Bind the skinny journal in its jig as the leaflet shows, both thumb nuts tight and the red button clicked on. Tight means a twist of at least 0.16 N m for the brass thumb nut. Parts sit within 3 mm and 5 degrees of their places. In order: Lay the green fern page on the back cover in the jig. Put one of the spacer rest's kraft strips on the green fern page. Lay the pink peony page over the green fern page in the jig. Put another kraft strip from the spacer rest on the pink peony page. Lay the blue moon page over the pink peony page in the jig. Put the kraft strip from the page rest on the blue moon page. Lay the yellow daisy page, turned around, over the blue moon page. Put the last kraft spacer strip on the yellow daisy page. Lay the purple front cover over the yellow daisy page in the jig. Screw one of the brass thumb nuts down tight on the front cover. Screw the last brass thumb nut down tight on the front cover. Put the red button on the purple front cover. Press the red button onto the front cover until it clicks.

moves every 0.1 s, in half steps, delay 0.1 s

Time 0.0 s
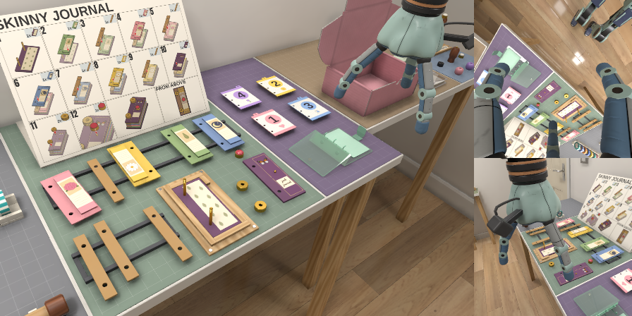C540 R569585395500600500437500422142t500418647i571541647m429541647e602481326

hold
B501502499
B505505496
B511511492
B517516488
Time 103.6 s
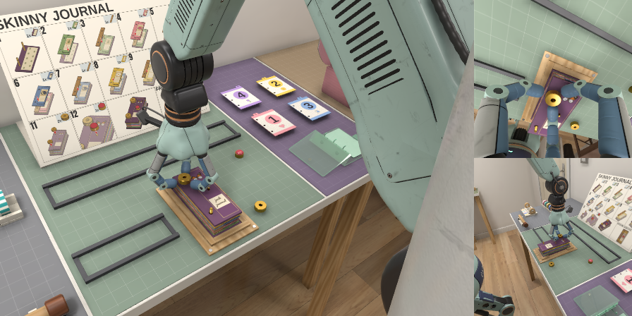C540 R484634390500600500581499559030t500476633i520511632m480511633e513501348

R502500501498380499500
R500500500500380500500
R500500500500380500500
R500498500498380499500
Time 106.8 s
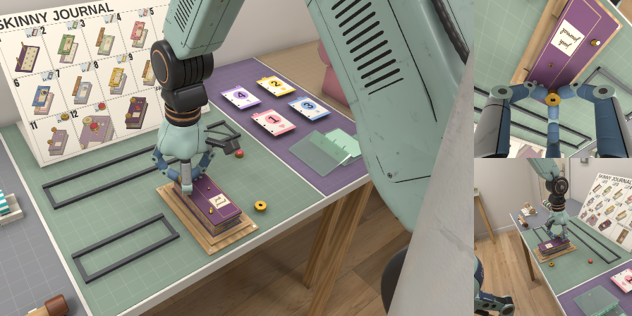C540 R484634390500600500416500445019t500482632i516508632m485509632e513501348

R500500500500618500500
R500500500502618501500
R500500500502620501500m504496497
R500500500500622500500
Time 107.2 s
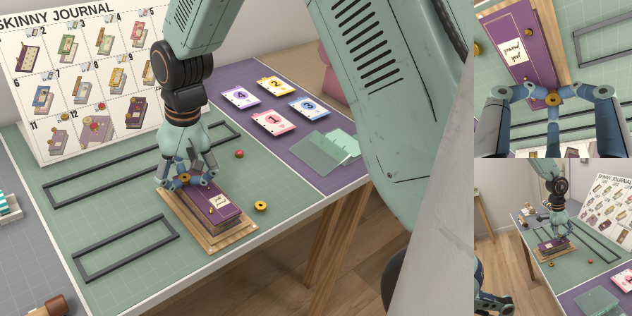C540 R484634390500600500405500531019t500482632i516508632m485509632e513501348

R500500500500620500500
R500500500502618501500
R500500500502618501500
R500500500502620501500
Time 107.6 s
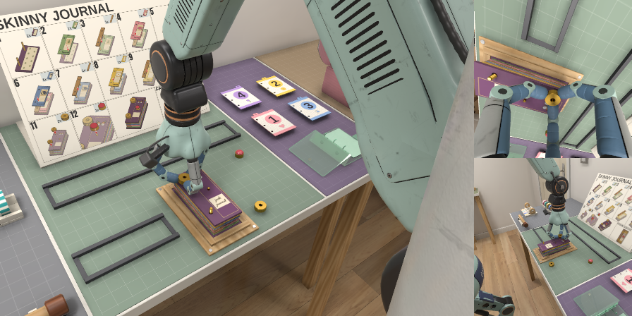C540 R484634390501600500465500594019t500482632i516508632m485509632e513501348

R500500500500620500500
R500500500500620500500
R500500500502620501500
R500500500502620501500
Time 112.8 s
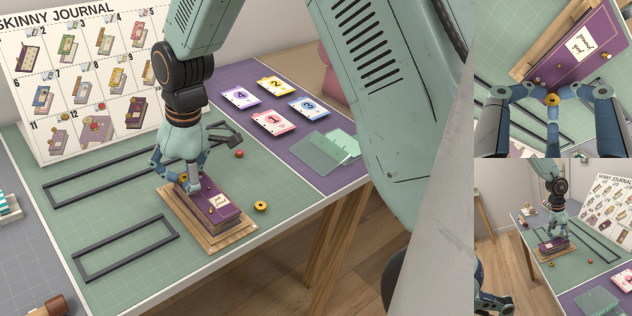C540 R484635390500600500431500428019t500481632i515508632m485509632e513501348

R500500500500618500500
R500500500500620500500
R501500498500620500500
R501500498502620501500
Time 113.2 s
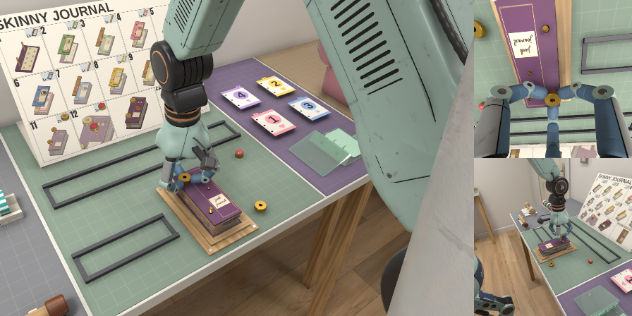C540 R484635390501600500400501508019t500482632i515508632m485509632e513501348

R500500500502622501500
R500500500500620500500m505497497
R500500500500618500500
R500500500502620501500
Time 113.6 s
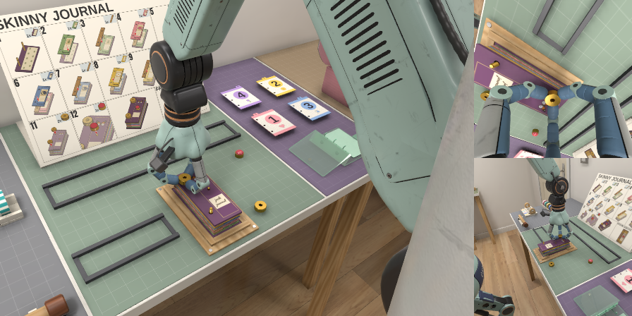C540 R484635390501600500445500583019t500482632i515508632m485509632e513501348

R500500500502620501500
R501500498502620501500i495499497m504496497
R500500500502620501500
R500500500500620500500
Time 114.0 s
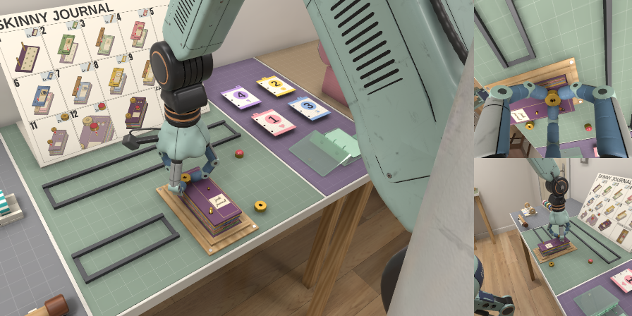C540 R484635390501600500531499595019t500482632i515509632m485509632e513501348

R500500500499620502500
R500500500502620501500
R500500500502620501500
R498500499502620501500
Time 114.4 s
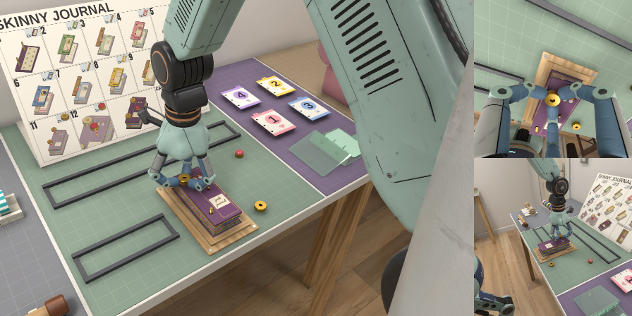C540 R484635390501600500594499535019t500482632i514509632m485508632e513501348

R500500500500620500500
R500500500500622500500
R500500500502612501500t500501499i497499498m504498498
R500500500502570501500t500501500i499500500m501499500
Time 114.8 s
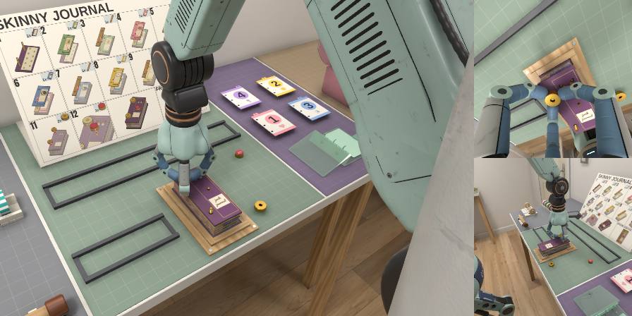C540 R484635390500600500586500449019t500482632i514509632m485508632e513501348

R500500500500528500500t500499500i501501500m499500500
Rt500497500i503502500m497501500
R500500500500492500500t500495500i504502500m496502500
R500500500500450500500i503502500
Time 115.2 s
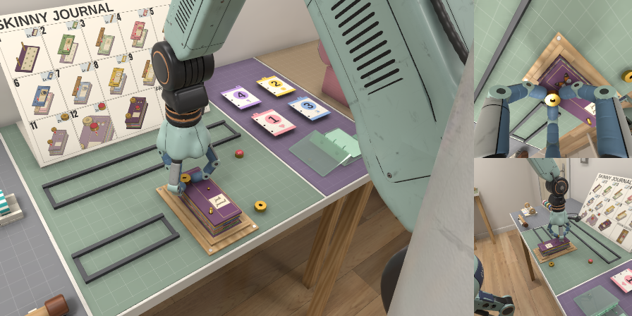C540 R484635390500600500574500432023t500480632i516510632m483509632e513501348

R500500500499406497500t500498500i503501500
R500500500499384497500i502501500m499501500
R500500500500380500500m499501500
R500500500499380502500
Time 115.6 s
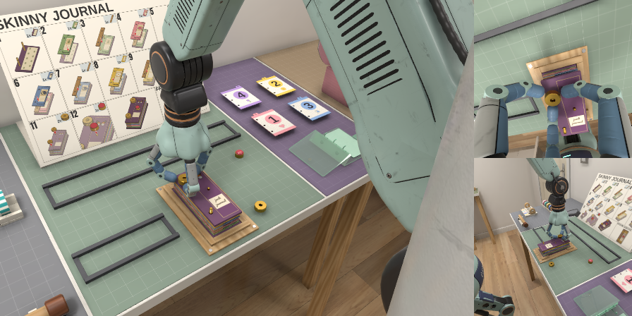C540 R484635390501600500600499495029t500477632i520511632m480511632e513501348

R500500500498380499500
R500500500498380499500t500500501
R500500500500380500500
R500500500500378500500
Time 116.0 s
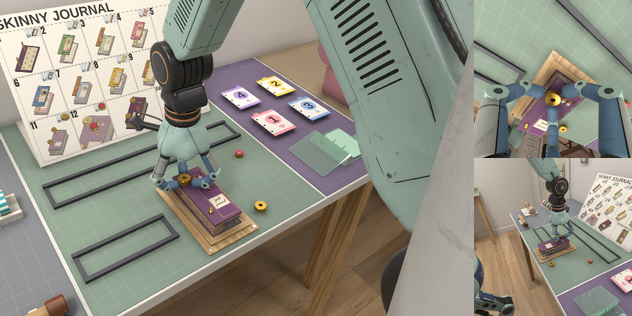C540 R484635390501600500566500575030t500477632i520512632m480511633e513501348

R500500500498380499500
R500500500498380499500
R500500500500382500500
R500500500500380500500
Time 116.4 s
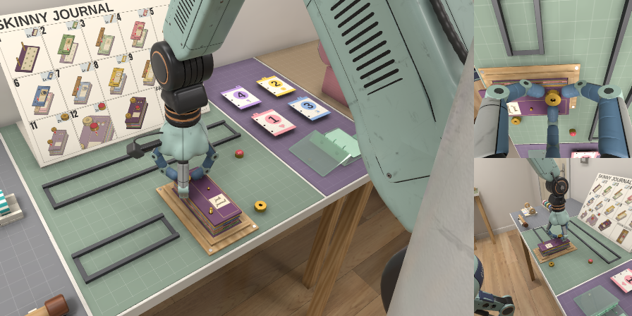C540 R484635390500600500482500598030t500477633i520512632m480511633e513501348

R500500500498380499500
R500500500498382499500
R500500500500382500500
R500500500500380500500
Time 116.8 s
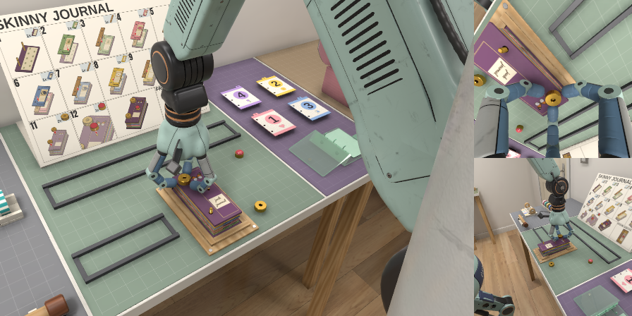C540 R484635390500600500412500547030t500477633i520512632m480511633e513501348

R500500500498380499500
R500500500498380499500
R500500500500380500500
R500500500500380500500
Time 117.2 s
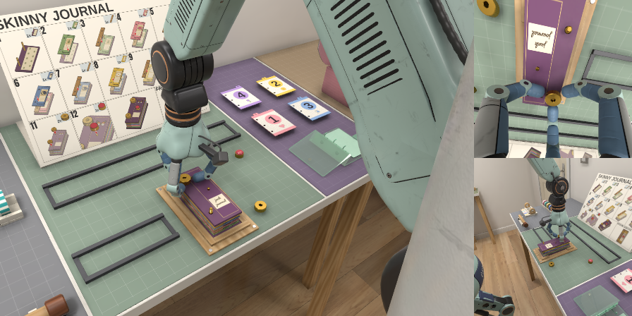C540 R484635390500600500408500460030t500477633i520512632m480511633e513501348

R500500500500380500500
R500500500500380500500
R500500500500380500500t500505500i496498500m504498500
R500500500501380498500
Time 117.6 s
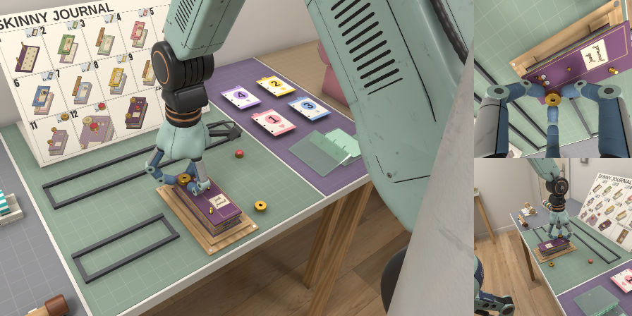C540 R484635390500600500474500403030t500477633i520512632m480511633e513501348

R500500500501388498500t500505500i496498500m504498500
R500500500500430500500t500504500i496497500m504498500
Rt500499500i496497500m504498500
Rt500499500i500499500m501500500
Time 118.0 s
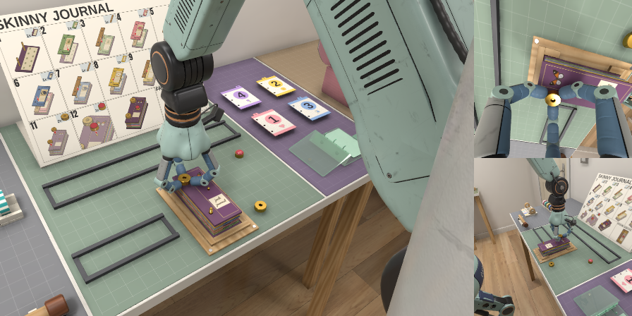C540 R484635390500600500538500407020t500482633i516509633m484509633e513501348

Rt500501498i498499498m503498498
R500500500500508500500t500505497i496497496m505497496
R500502500500550500500
R500500500500594500500i495497497m506497497
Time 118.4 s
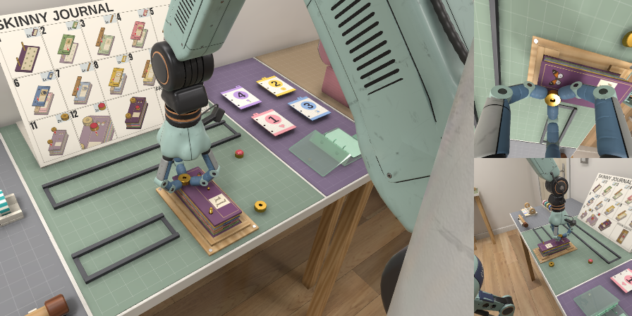C540 R484635390500600500531500405019t500482632i515508632m485509632e513501348

R500500500500616500500m505497497
R500500500500618500500i495498498
R500500500500620500500
R500500500502620501500
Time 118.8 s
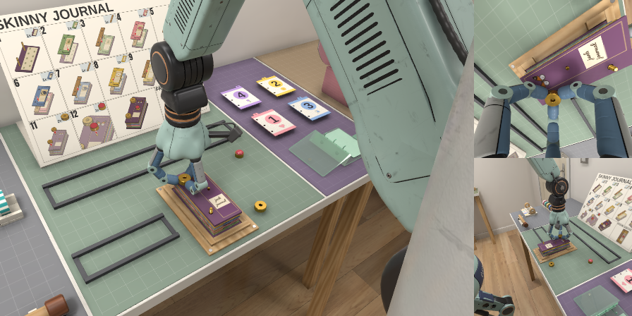C540 R484635390501600500449500414019t500483632i515508632m485509632e513501348

R500500500502620501500
R500500500500620500500
R500500500500622500500
R500500500502620501500
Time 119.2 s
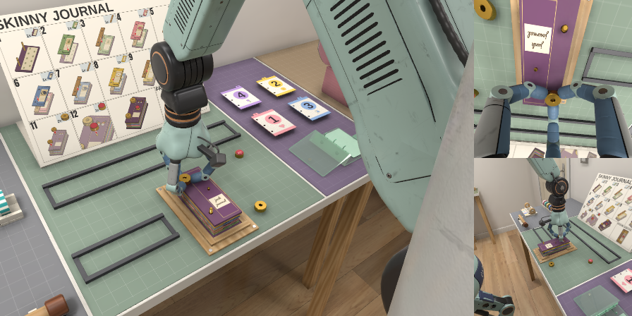C540 R484635390501600500401501486019t500483632i515508632m485509632e513501348

R500500500502620501500
R500500500500620500500
R500500500500620500500m504496497
R500500500502620501500
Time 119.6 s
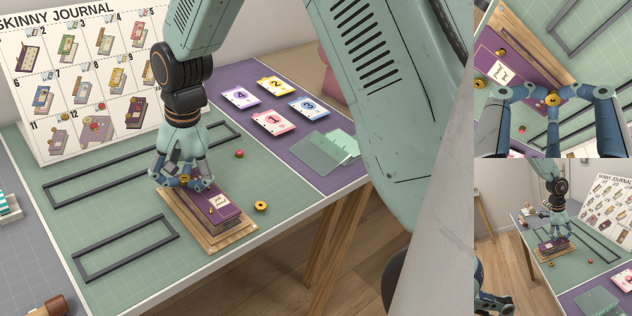C540 R484635390501600500427501569019t500483632i515508632m485509632e513501348

R500500500502620501500
R500500500502620501500
R500500500502620501500
R500500500502620501500
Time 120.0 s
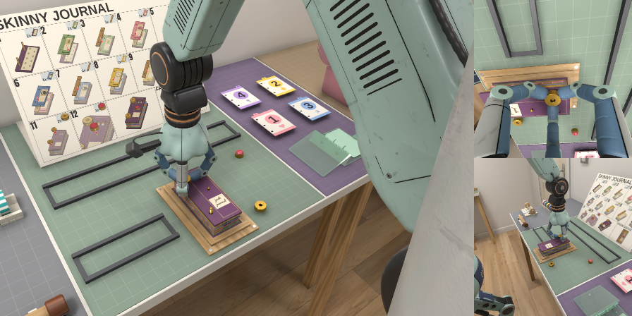C540 R484635390501600500509500600019t500483632i515508632m485509632e513501348

R500500500499620502500
R500500500499620502500
R500500500502620501500
R500500500503620499500
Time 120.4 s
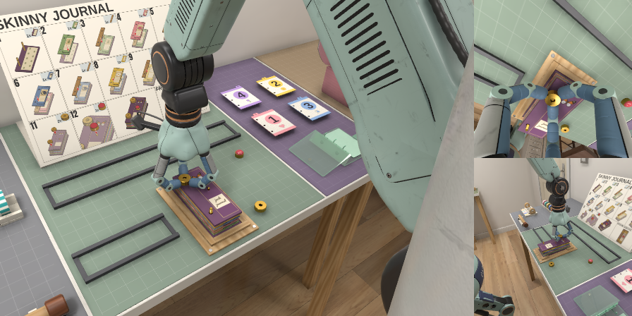C540 R484635390500600500583500556019t500483632i515508632m485508632e513501349

R500500500500622500500t500503499i494499497m504496497
R500500500500620500500
R500500500502620501500
R500500500502612501500t500502499i496498498m503497498
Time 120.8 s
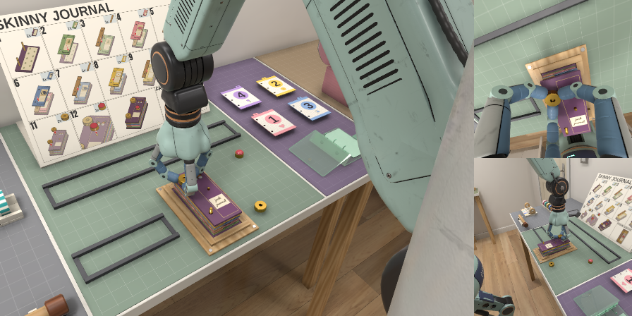C540 R484635390501600500595499469019t500482632i515509632m485508632e513501349

R500500500500572500500t500501499i499499499m501499499
R500500500500526500500t500499500i501500500m499501500
Rt500497500i503502500m498502500
R500500500500492500500t500495500i504503500m496502500
